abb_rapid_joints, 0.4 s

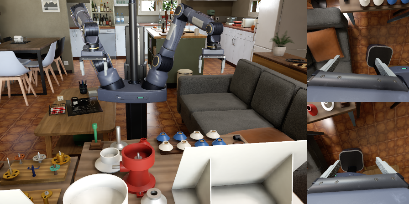R joints -15 14 5 97 -21 76 26, 415 -163 276, 0 0 -100, 0 -100 0, 110. L joints 31 2 1 91 -18 77 -27, 342 464 278, 0 0 -100, 0 -100 0, 110. Torso joints 468. Base. Camera 1708 185 614, -93 -2 -36, -3 100 0
T_ROB_R: MoveAbsJ [-14.5,14.2,4.9,97.3,-20.7,76.4,25.6], vmax, fine, tool0;
T_ROB_R: g_MoveTo 110.0;
T_ROB_L: MoveAbsJ [31.2,2.4,1.1,91.2,-17.8,76.7,-27.5], vmax, fine, tool0;
T_ROB_L: g_MoveTo 110.0;
Set_torso [467.6];
Set_base [0.0,0.0,0.0];

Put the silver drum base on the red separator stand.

T_ROB_R: MoveAbsJ [-14.5,14.3,4.8,97.1,-20.7,76.5,25.6], vmax, fine, tool0;
T_ROB_L: MoveAbsJ [31.2,2.5,1.2,91.0,-17.8,76.8,-27.4], vmax, fine, tool0;
Set_base [14.6,2.3,0.3];
